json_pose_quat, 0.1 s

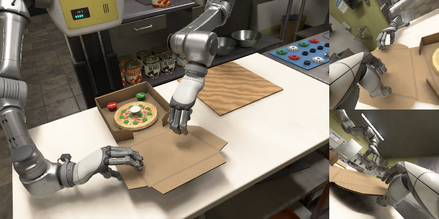R 741 -114 57, 29 77 -57, 21 54 82, 48, tips 13 18 135, 25 83 135, 6 83 135, -11 83 131. L 693 76 97, 0 0 -100, -53 85 1, 47, tips 13 -19 134, 25 -82 135, 7 -83 135, -11 -83 131. Base. Camera 1192 -208 579, -73 33 -60, 47 88 -8
{"right": {"position": [0.741, -0.114, 0.057], "rotation": [0.082, 0.160, 0.873, 0.454], "gripper": 0.048, "thumb": [0.013, 0.018, 0.135], "index": [0.025, 0.083, 0.135], "middle": [0.006, 0.083, 0.135], "ring": [-0.011, 0.083, 0.131]}, "left": {"position": [0.693, 0.076, 0.097], "rotation": [0.001, 0.275, -0.961, -0.003], "gripper": 0.047, "thumb": [0.013, -0.019, 0.134], "index": [0.025, -0.082, 0.135], "middle": [0.007, -0.083, 0.135], "ring": [-0.011, -0.083, 0.131]}, "base": [0.000, 0.000, 0.000]}

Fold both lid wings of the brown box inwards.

{"right": {"gripper": 0.047, "thumb": [0.013, 0.019, 0.135], "middle": [0.007, 0.083, 0.135], "ring": [-0.011, 0.084, 0.131]}, "left": {"position": [0.728, 0.124, 0.098], "rotation": [-0.002, 0.180, -0.984, 0.017], "thumb": [0.014, -0.020, 0.134]}}
